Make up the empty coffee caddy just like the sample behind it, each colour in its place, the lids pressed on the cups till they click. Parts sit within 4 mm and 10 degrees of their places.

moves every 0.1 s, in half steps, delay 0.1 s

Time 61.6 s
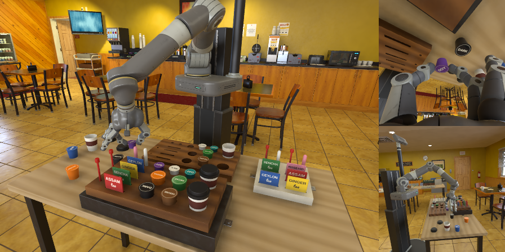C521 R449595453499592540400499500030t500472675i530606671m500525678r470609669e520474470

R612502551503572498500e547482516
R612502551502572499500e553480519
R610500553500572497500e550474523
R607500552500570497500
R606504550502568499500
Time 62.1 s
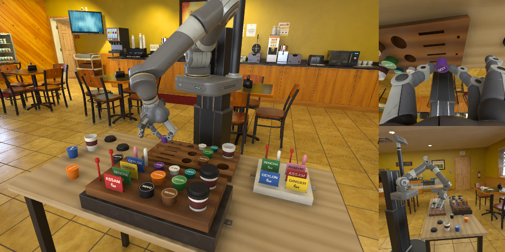C521 R477595466523592533418500557030t500472675i530606671m500525678r470609669e531469475

R594512544502560499500
R577522537500548497500
R552530525500534497500
R533532516500522500500
R517528510500512500500e513524491
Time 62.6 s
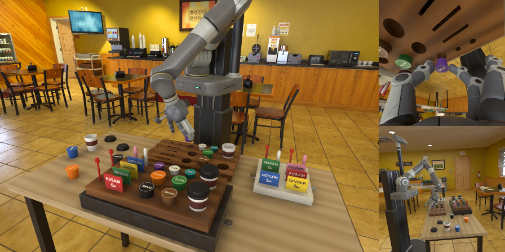C521 R500599476537591518456500590030t500472675i530606671m500525678r470609669e543466480

R505522504
R500516500
R499510498
R500504500
hold
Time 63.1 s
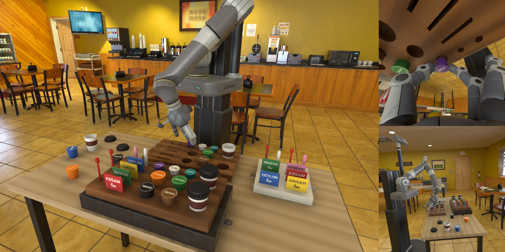C521 R502605477538591516461500592030t500472675i530606671m500525678r470609669e544470478

hold
R498512501t500502500m500497499r500503498
R498524501t500501500m500499500r500501500
R498518501t500499500m500501500
R498506501t500497500m500503500
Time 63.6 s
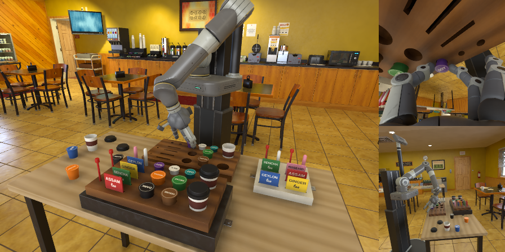C521 R502608477538591516461500592031t500472675i530606671m500526678r470610669e544472476

Rt500495500m500504500r500498501
R500504500r500497502
Rt500495500m500504500r500497502
Rm500505501
Rt500494501m500505501r500499501
